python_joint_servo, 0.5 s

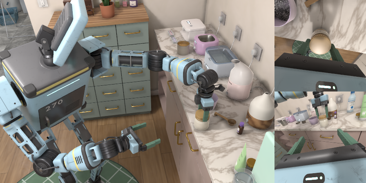R joints 61 -3 -40 86 -109 42 -45, 537 181 948, 25 96 -10, 97 -25 0, 110. L joints 113 44 -77 52 -98 96 59, 632 451 941, 0 0 -100, 79 -62 0, 66. Torso joints 401. Camera 1103 -377 1792, -60 53 -60, 69 72 -6
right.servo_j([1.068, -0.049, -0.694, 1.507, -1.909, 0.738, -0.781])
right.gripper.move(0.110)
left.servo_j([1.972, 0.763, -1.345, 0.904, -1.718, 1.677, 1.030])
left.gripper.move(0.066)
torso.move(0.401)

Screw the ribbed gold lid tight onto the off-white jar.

right.servo_j([1.070, -0.050, -0.694, 1.505, -1.908, 0.738, -0.781])
left.servo_j([1.974, 0.766, -1.364, 0.906, -1.703, 1.662, -0.052])
left.gripper.move(0.060)
